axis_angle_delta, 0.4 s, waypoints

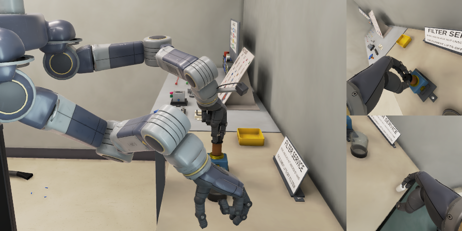R 504 -257 79, 0 0 -100, 97 26 0, 52, tips 15 13 124, 24 80 125, 6 80 125, -10 40 66, -21 39 60. L 546 111 122, 0 0 -100, -40 -91 0, 16, tips 15 -31 124, 24 -63 126, 6 -61 125, -10 -42 56, -22 -42 51. Base. Camera 401 -905 491, 2 96 -28, 100 -2 -1

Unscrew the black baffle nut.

right position: 0.0 0.0 0.0; gripper: 5.2; thumb: 0.0 0.0 0.0; index: 0.0 0.0 0.0; middle: 0.0 0.0 0.0; ring: 0.0 0.0 0.0; little: 0.1 0.0 0.0
left position: 0.0 0.1 0.1; rotation: -0.02 0.00 1.00 14.7; gripper: 2.3; thumb: 0.0 0.4 0.0; index: 0.1 -0.3 0.0; middle: 0.1 -0.4 0.0; ring: 0.0 0.0 0.0; little: 0.0 0.0 0.0
base: 0.0 0.0 0.0
